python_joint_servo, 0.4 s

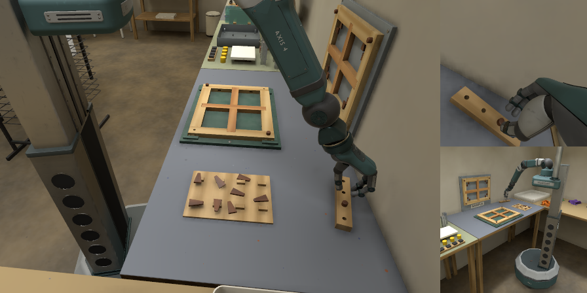R joints 32 89 56 -1 0, 652 -350 875, -1 1 -100, 85 -53 -1, 19, tips 15 30 124, 24 64 126, 6 64 125. Torso joints 898. Base. Camera 255 -753 1366, 14 78 -62, 99 -17 1
arm.servo_j([0.556, 1.547, 0.977, -0.021, 0.002])
arm.gripper.move(0.019)
arm.move_thumb(0.015, 0.030, 0.124)
arm.move_index(0.024, 0.064, 0.126)
arm.move_middle(0.006, 0.064, 0.125)
torso.move(0.898)
base.move(0.000, 0.000, 0.000)

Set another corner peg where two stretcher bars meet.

arm.servo_j([0.565, 1.647, 0.842, 0.003, -0.002])
arm.move_thumb(0.015, 0.030, 0.125)
arm.move_middle(0.006, 0.063, 0.125)
